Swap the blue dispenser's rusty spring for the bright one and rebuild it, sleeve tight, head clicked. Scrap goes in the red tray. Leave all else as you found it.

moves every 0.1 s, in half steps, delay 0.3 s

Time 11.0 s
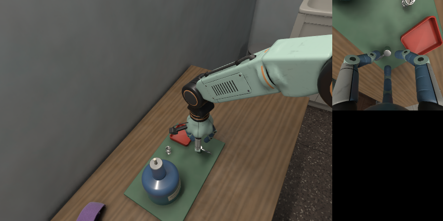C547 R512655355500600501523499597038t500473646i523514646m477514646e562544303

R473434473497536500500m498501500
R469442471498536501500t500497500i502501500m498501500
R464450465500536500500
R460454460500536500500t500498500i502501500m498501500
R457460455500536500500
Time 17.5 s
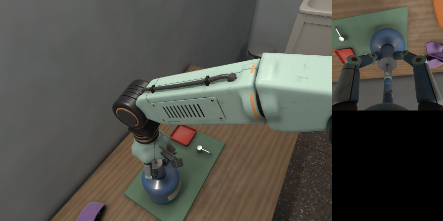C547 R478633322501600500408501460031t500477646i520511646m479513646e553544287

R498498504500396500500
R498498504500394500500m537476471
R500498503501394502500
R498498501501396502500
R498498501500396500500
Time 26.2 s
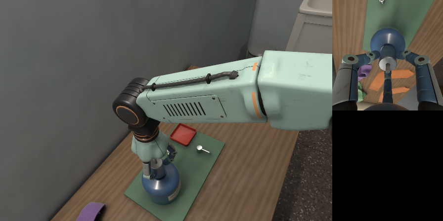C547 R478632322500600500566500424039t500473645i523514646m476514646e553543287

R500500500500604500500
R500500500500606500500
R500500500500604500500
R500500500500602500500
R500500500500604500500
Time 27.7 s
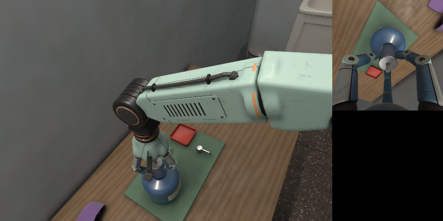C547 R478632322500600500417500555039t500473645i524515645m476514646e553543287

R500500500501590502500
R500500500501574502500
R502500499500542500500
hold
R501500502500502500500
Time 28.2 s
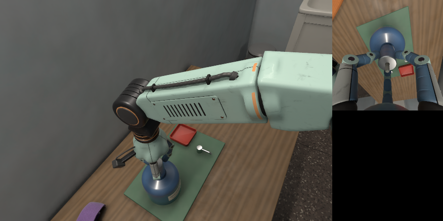C547 R478632322500600500492500600038t500473645i523514646m476514646e553543287

Rt500497502i501501501m503498501
hold
R500500500t500498501m504498501
Ri501500500m505497500
Rm503499500
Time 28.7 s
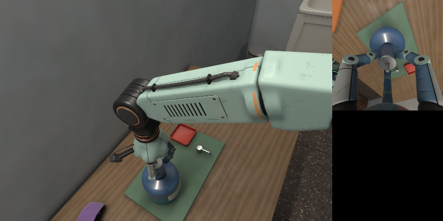C547 R479632322500600500504500600039t500471646i524514646m477513647e553543287

Rt500514495i484490493m516491491
Rt500526488i470482482m530483479
Rt500533482i462478471m539478467
Rt500531483m537478469
Ri464478472
hold
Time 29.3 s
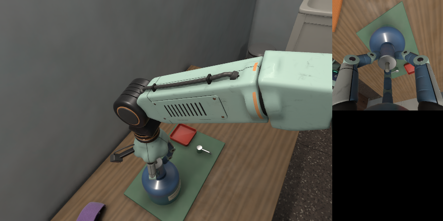C547 R479632322501600500504500600032t500474645i521513645m482511646e553543287

hold
R499498498500472500500
R499498498500440500500
R499498498500420500500
R499498498500408500500
R500498497500402500500i465476473
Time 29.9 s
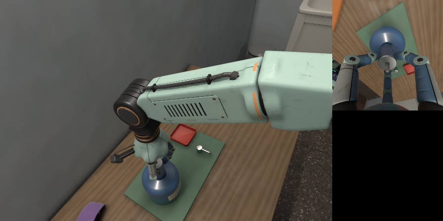C547 R479633322501600500496500600031t500475645i520514645m482511646e553543287

R500498497500400500500
R500498497500400500500
R502498499499402498500
R503498497500402497500
R503498497502402499500
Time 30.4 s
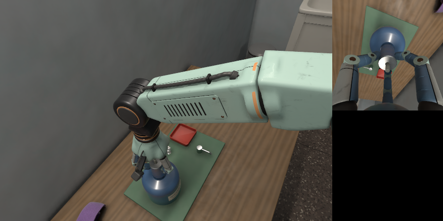C547 R478632322500600500423500563031t500475645i520514645m482511646e553543287

R503498497500400500500
R504498499500400500500i466475473m537479470
R504498499500400500500
R504498499500400497500
R503498500500400497500
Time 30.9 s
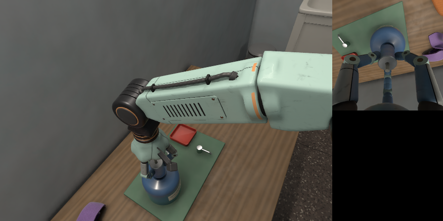C547 R478632322500600500403500476031t500475645i520514645m482511646e553543287

R503498500500400500500
R504498502500402500500
R504496502502402499500
R504494502502414499500
R503494503500430500500
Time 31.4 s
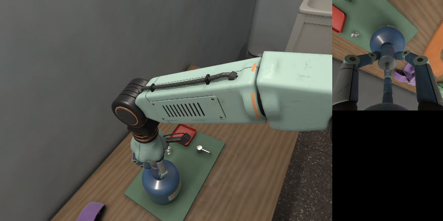C547 R478632322500600500461500408031t500475645i520514645m482511646e553543287

R503496503500458500500
R503498503502484499500
hold
R503498503500500500500
hold
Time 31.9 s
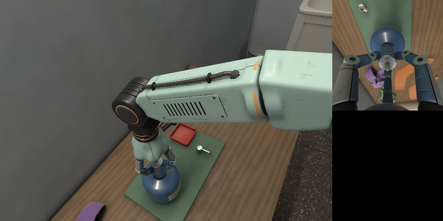C547 R478631322500600500528500404031t500475645i521513645m482511646e553543287

R503496503i465475472m536479471
R503478503
R503454503500500503500
R503428503
R503412503
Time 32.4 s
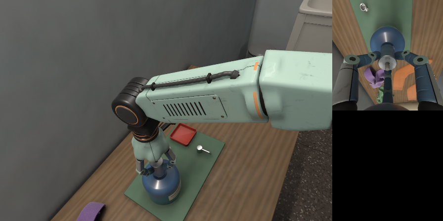C547 R478631322501600500530500405031t500475645i521513645m482511646e553543287

R503422503t500525487i470478478m531482478
R508442507t500524488i471479479m529482479
R523462520t500527486i468477476m533480476
R542480536t500531483i465476472m535479472
R560494552
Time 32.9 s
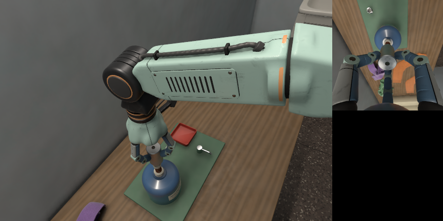C547 R479613322499600500530500405031t500474645i521513645m482511646e557539286

R574504564
R582512567
R582518567
R581526569
R577536567
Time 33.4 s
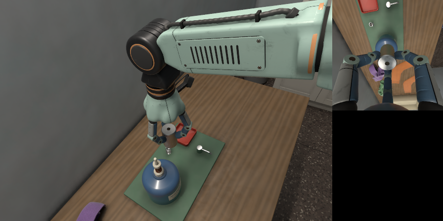C547 R492609333499600500530500405031t500474645i521512645m483511645e565534288

R573548562
R568560559
R558574551
R548582541
R539594533
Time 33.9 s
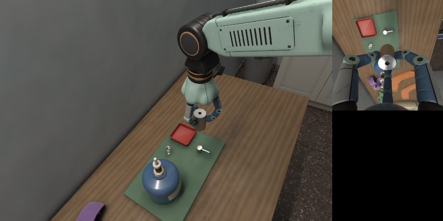C547 R513617351499600499530500405031t500474645i521512645m483511645e573531292

R529598523
R517604515
R508598507502500499500
R504582502
R502560499
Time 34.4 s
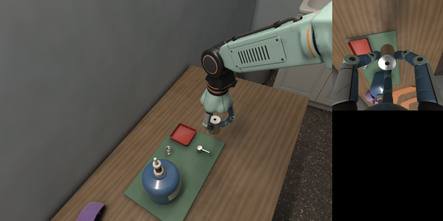C547 R526641361499600499530499405031t500474645i521512645m483511645e572536301

R500538500
R500524500
R500512500t500526487i470479478m529481480
Rt500522490i474481483m524484484
Rt500525488i471479479m528482481
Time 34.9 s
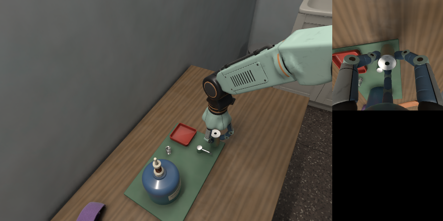C547 R527660362500600500530500405031t500474645i521512645m483511645e567543307

Rt500528485i467478475m532480476
Rt500523489i473482482m526484483
Rt500508497i490493496m510494496
Rt500499500i501500500m499500500
R500504500t500497500i503501500m497502500
Rt500496500i503502500m497502500
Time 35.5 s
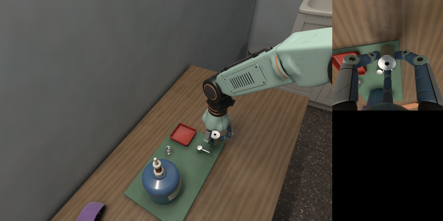C547 R527662362500600500530500405032t500474645i521512645m482510646e566544308

R500502500
Rt500499500
Rt500501500i502501500m495503500
Rt500500501i502501501m494503500
Ri502501501
Rt500499501
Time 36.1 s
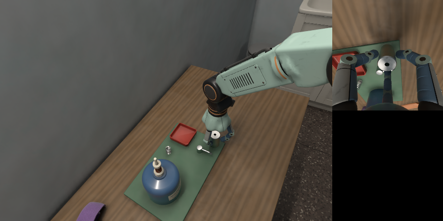C547 R527662362500600500530500405041t500469646i525515646m478513646e566544308

Ri501500500
Ri501500500
R500496500
R500480500
R500460500t500501500i499500500
R497432497t500505499i495497499m505497499
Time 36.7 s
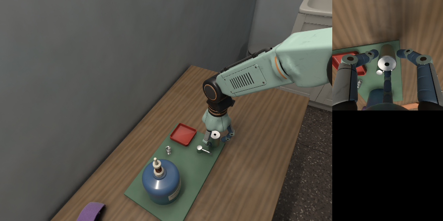C547 R527662362500600500530500405047t500468647i527516646m473516646e566544308

R493412495t500502500i498499500m502499500
R483404485t500507498i492495498m508496498
R472406474t500499500i501500500m499501500
R454416462t500504499i496497499m504498499
R444428453t500499501i501501501m499501501
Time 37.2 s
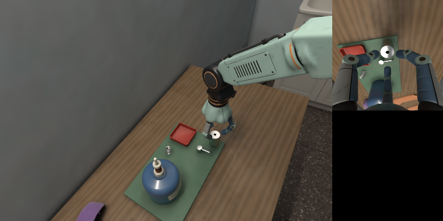C547 R526648362499600500530500405041t500472646i525514646m475514646e570538303

R435438444t500503499i496498499m504498499
R430450441t500498501i502501501m499501501
R424464438
R422472434t500498501
R422480434
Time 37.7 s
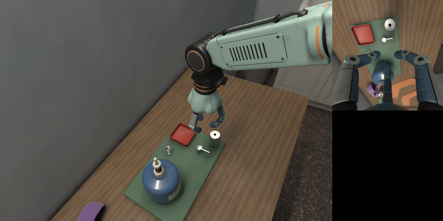C547 R513626351500600500530500405035t500474646i522512646m478513646e571532293

R422484434
R422490434
R427494438
R440498451
R458498464
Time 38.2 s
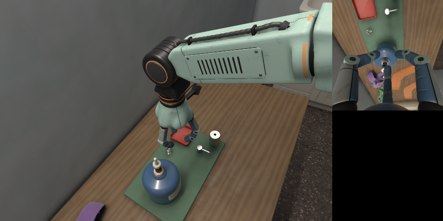C547 R492619334500600500530500405038t500473646i524513646m477514646e564535288

R479500481
R493500495
hold
hold
R500516500t500501500i499500500m500499500
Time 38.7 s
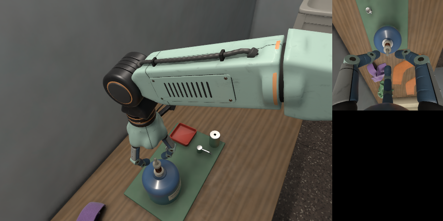C547 R478618322500600500530500405038t500473646i524513646m477514646e556540286

R500532500
R500546500t500504499i495498499m504497499
R500550500t500500501i500501500m500501500
R500542500t500499500i501500500m500500501
R500530500m499501501
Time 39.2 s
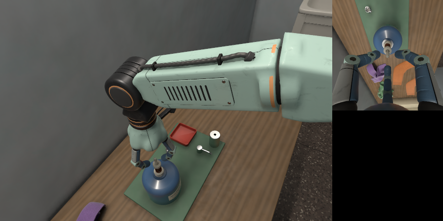C547 R478621322500600500530500405037t500473646i523513646m477513646e556541286

R500516500
hold
Rt500501500
Rt500504500i496498500m505497500
hold
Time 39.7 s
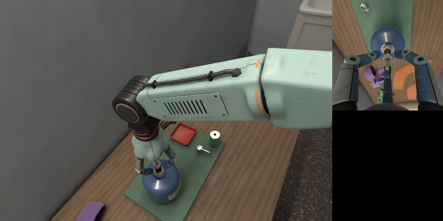C547 R478631322500600500530500405036t500473646i523513646m478513647e554543287

Rt500504500
Rt500504500i496498500m505497499
Rt500504500i496498500m505497499
Rt500504500i496498500m504497500
Rt500504500i496498500m501499500
Rt500499500i498499500m499500500
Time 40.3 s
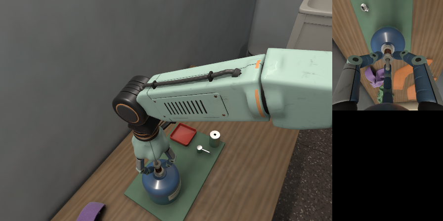C547 R478631322500600500530500405026t500479646i519511646m483510647e554543287

Rt500503499i496498498m505497498
Rt500503498i496497497m506497497
Ri497498498
Rm505498498
Rt500503499i496498498
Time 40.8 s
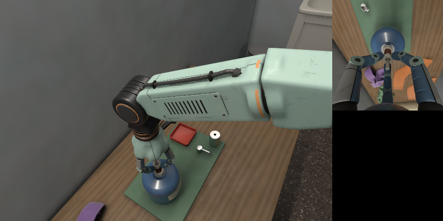C547 R478631322500600500530500405021t500481647i516509647m484509647e554543287

hold
hold
R500480500
R500460500
R503448500
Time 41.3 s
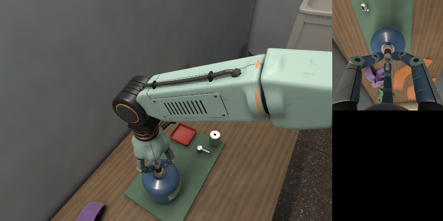C547 R478631322500600500530500405019t500482646i516509646m486508646e554543287

R504444502
R515456509
R531472516
R551490526
R566506534
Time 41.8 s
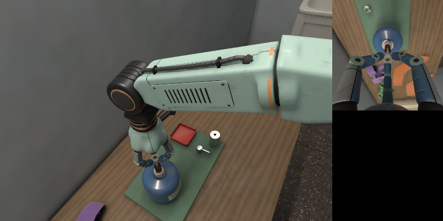C547 R478621322500600500530500405019t500482646i516509646m486508646e556540286

R575524540
R575542540
R567562536t500504498i495497498m506497497
R555576530m507496497
R540586522i494496497
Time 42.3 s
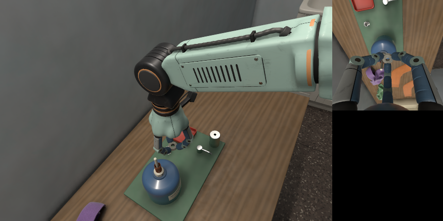C547 R493619330499600500530500405019t500482646i516509646m486508646e565534286

R531594516
R522598511
R513596507i494497498
R508598504
R504592502
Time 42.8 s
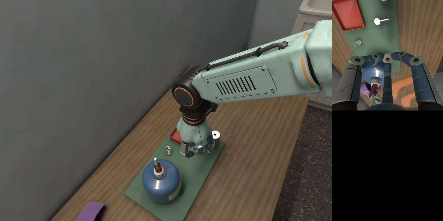C547 R507641337500600499530500405019t500482646i516509646m486508646e566534291

R500574500
R499550498
R500532500t500504499i495498498m505498498
R500522500t500503499m504498498
R500510500
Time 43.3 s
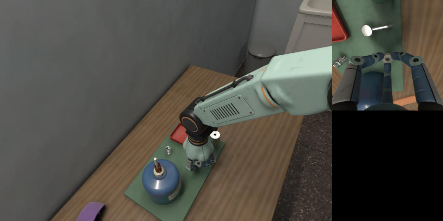C547 R509665338500600500530500405019t500482646i516509646m486508646e558544297

hold
Rt500504499m505497498
Rt500504498i494497497m506497497
Rt500505498
R500502500
R500498500t500503499i495498498m505498498
Rt500501500i498499500m502499500
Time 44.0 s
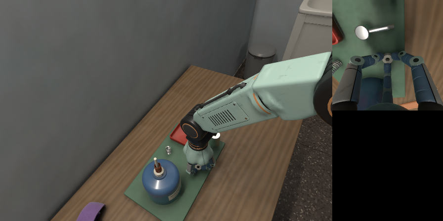C547 R509670338500600500530500405019t500482646i516509646m486508646e557546299

Rt500499500i501501500m499500500
Rt500497500i503502500m497501500
Rt500495500i504502500m496502500
hold
Ri502501500m496503500
Ri501501500
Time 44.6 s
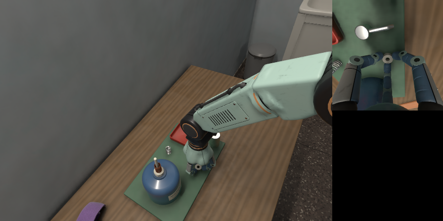C547 R509670338500600500530500405023t500480646i518510646m484509646e557546298

Ri501501500m497502500
hold
hold
R500482500
R500462500t500499500
R499438498
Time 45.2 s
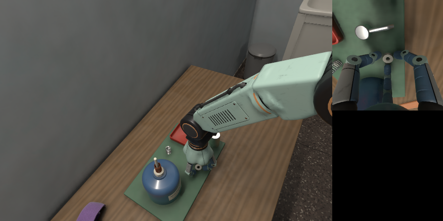C547 R509670338500600500530500405032t500476646i521512646m479512646e557546298

R497420497
R492408496
R487404493
R480406488
R472408487
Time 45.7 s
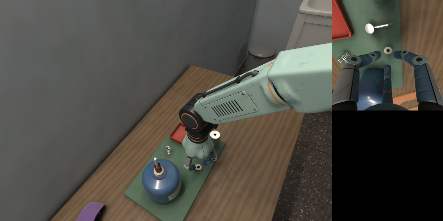C547 R509657337500600500530500405033t500475646i521512646m479512647e562540295

R462416482
R453420476
R441432468
R433448464
R426462462
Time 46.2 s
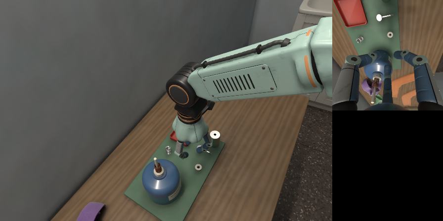C547 R502632334500600500530500405033t500475646i521512646m479512647e567533288

R427474464
R439488469
R458496477
R478500489
R493500498
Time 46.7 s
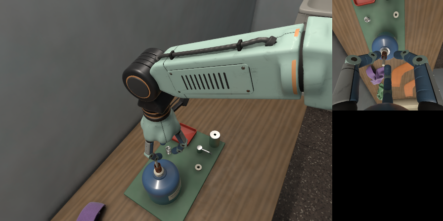C547 R484618325500600500530500405033t500475646i521512646m479512647e560537286

hold
hold
R500522500
R500544500t500501500i499500500m501499500
R500560500i500500501m501500500
